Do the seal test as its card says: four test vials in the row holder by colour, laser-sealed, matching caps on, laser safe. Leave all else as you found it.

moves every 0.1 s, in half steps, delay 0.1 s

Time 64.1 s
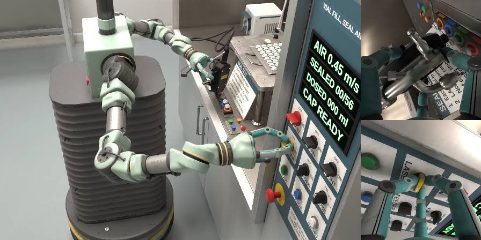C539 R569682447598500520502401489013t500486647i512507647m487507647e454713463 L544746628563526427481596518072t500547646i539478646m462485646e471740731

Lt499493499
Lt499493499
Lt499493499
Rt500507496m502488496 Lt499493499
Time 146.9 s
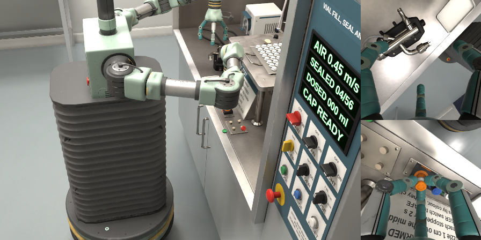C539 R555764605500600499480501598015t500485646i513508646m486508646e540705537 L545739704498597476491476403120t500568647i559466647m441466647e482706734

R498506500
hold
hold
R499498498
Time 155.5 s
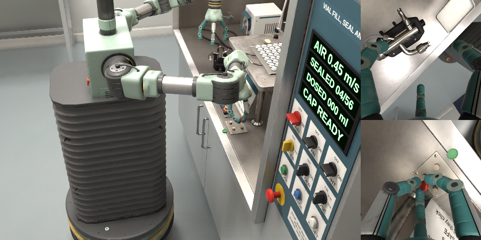C539 R566762578517593469458536583013t500492646i515507647m483508647e538692530 L545739704498597476491476403120t500568647i559466647m441466647e482706734

R461472567475472486500
R464476565475472484500
R464480565476474482500
R468486566478472480500
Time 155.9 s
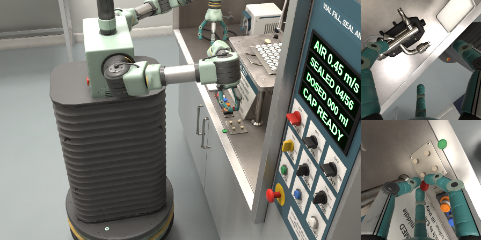C539 R560757589530586459449551570013t500492646i515507647m483508647e540684548 L545740704498597476491476403120t500568647i559466647m441466647e482706734

R471490567478472478500
R474492566480472479500
R474494566481472477500
R474496566481472477500e464478615
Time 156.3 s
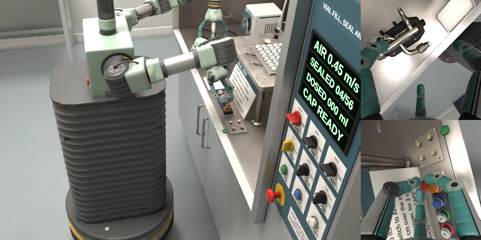C539 R555755603551573454446568549013t500492646i515507647m483508647e538679569 L545740704498597476491476403120t500568647i559466647m441466647e482706734

R478502567483472475500
R482504566484472473500
R485510564486472474500
R487512565486472472500
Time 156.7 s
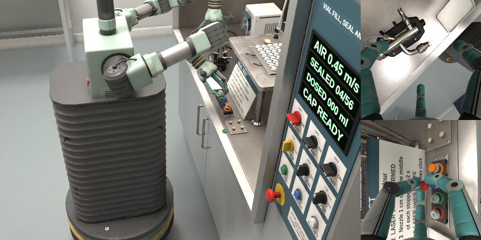C539 R552754614567560457450580533013t500492646i515507647m483508647e531676589 L545740704498597476491476403120t500568647i559466647m441466647e482706734

R488512565488474474500
R488510559489476477500
R491508547492480482500
R493506527495486488500
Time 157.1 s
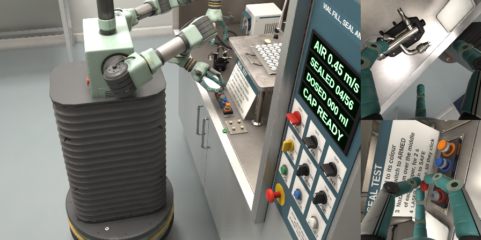C539 R550757628584542466461591516013t500492646i515507647m483508647e522680606 L545740704498597476491476403120t500568647i559466647m441466647e482706734

hold
R498498500
hold
hold
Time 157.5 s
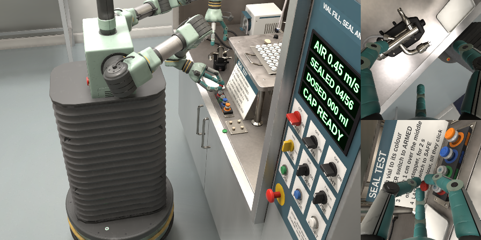C539 R549757632588537470465593512013t500492646i515507647m483508647e519681611 L545739704498597476491476403120t500568647i559466647m441466647e482706734

R497510495510500500500
R498522493518500500500
R498524491516500500500
R499516494510500500500
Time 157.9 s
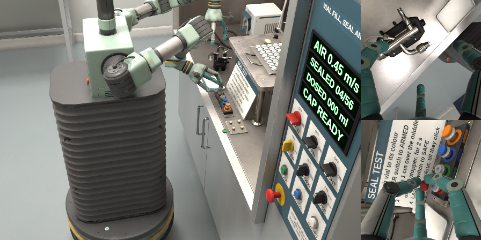C539 R549759632588539473465592516013t500492646i515507647m483508647e520682609 L545739704498597476491476403120t500568647i559466647m441466647e482706734

R499512496
R499510498
R498508500
R498508500
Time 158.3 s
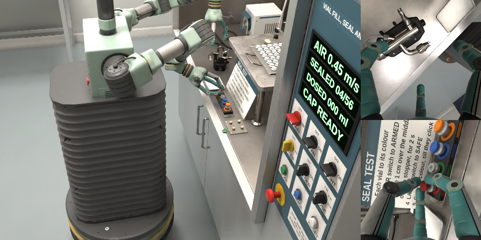C539 R549763631588540474464591520013t500492646i515507647m483508647e522685609 L545739704498597476491476403120t500568647i559466647m441466647e482706734

R499508498
R499508498
R499506498
hold
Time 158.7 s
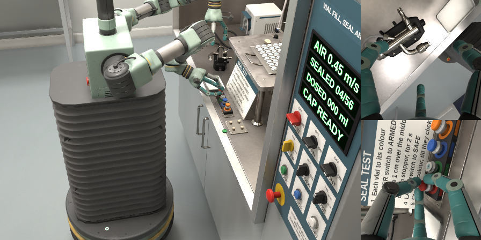C539 R549764632588540474465591520012t500492646i515505646m483505646e522686609 L545739704498597476491476403120t500568647i559466647m441466647e482706734

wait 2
Ri497501499m503501499
Ri499500500m501500500
Rt500498500i501501500m499501500
Rt500497500i502502500m498502500
Rt500496500i503503500m497503500
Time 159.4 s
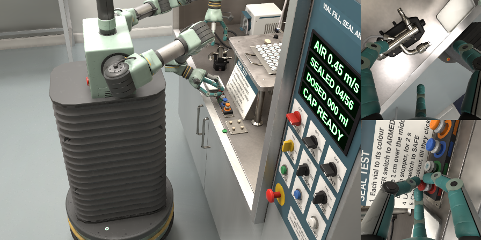C539 R549765632588540474464591520015t500490647i516504646m482505646e522687609 L545740704498597476491476403120t500568647i559466647m441466647e482706734

Rt500489500i506505500m494505500
Rt500489500i504505501m497504501
Rt500493500i500504501m501503501
Rt500498500m504501500
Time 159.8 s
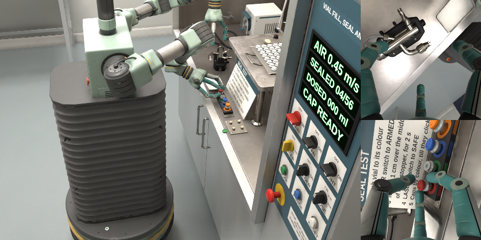C539 R549765632588540474464591520028t500480647i520508646m478510646e522687609 L545740704498597476491476403120t500568647i559466647m441466647e482706734

hold
R492492500
R476480505e494498507
R462470505502502500500
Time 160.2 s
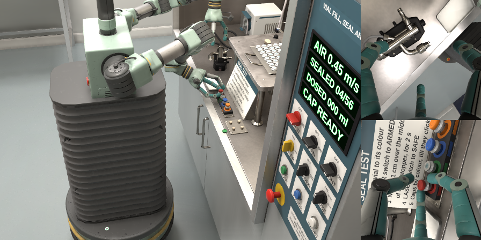C539 R549765632588540474464591520028t500478647i519510647m481511647e522687609 L545740704498597476491476403120t500568647i559466647m441466647e482706734

R457464500501502502500
R467464482506504510500
R485466459513508522500
R501472436519514531500
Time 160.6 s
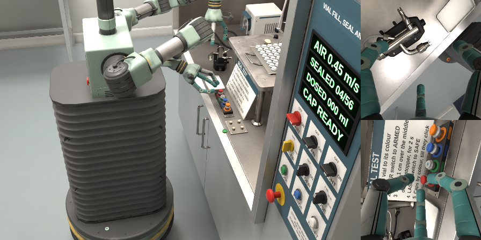C539 R542759631586544474461589523028t500478647i519510647m481511647e520683610 L545740704498597476491476403120t500568647i559466647m441466647e482706734

R510482424520516536500e562470379
R513488421520516536500e552474377
R512492423520514536500e546478369
R510494424520514536500e545492357
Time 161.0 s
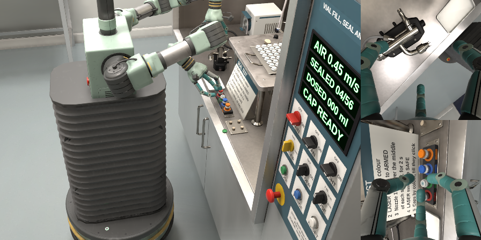C539 R543756618571565473446575538027t500478647i519510647m481511647e531677589 L545740704498597476491476403120t500568647i559466647m441466647e482706734

R510496422520514536500e536504352
R513496421520516536500
R513496421522516536500
R513496421522514536500
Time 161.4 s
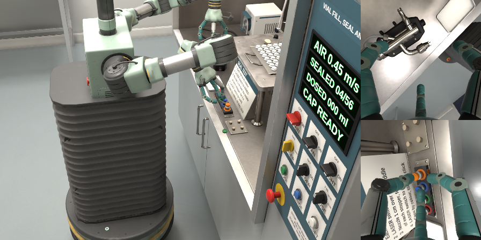C539 R545756604551583477435555553027t500478647i519510647m481511647e538676562 L545740704498597476491476403120t500568647i559466647m441466647e482706734

R513496421520514536500
R513496421520514536500
R512496423520514536500
R512498423520514536500e469544373
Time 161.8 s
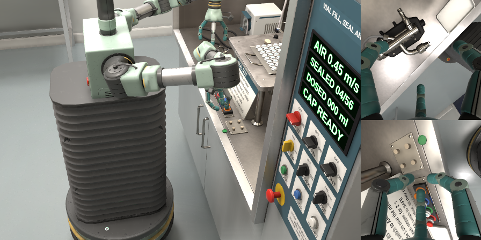C539 R547756591532594485430534563027t500478647i519510647m481511647e537681534 L545739704498597476491476403120t500568647i559466647m441466647e482706734

R512498423520514536500
R511502429519514533500
R509502438516512527500
R506502456510508519500
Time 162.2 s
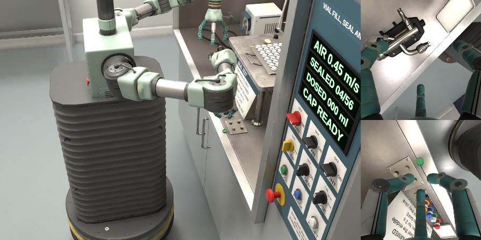C539 R549756578509600496432509572027t500478647i519510647m481511647e531688512 L545739704498597476491476403120t500568647i559466647m441466647e482706734

R503500478506504510500
R499498494
hold
hold
